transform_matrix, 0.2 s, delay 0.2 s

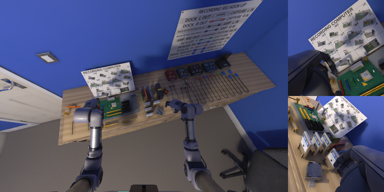R 448 -222 158, 1 1 -100, 67 74 1, 65, tips 15 9 124, 24 88 125, 5 89 125, -11 40 66, -27 37 59. L 432 331 246, 0 0 -100, -94 -34 0, 22, tips 16 -21 108, 23 -72 110, 5 -43 74, -11 -41 66, -27 -37 60. Base. Head 0 66. Camera 220 0 926, 41 0 -91, 0 -100 0
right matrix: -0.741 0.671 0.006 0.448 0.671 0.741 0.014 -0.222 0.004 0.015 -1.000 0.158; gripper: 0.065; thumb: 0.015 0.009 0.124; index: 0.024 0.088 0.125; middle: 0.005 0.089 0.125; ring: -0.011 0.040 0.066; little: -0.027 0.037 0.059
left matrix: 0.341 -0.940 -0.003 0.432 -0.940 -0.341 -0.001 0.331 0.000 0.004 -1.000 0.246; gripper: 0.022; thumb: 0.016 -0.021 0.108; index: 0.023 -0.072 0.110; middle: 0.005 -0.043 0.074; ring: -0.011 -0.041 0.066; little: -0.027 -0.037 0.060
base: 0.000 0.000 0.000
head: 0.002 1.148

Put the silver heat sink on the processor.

right matrix: -0.962 0.272 0.004 0.458 0.272 0.962 0.030 -0.161 0.004 0.030 -1.000 0.105; gripper: 0.068; thumb: 0.015 0.006 0.124; middle: 0.005 0.088 0.125; ring: -0.011 0.040 0.067; little: -0.027 0.037 0.060
left matrix: 0.341 -0.940 -0.003 0.432 -0.940 -0.341 -0.003 0.331 0.001 0.004 -1.000 0.246; gripper: 0.023; thumb: 0.016 -0.020 0.109; ring: -0.012 -0.041 0.065; little: -0.027 -0.037 0.059
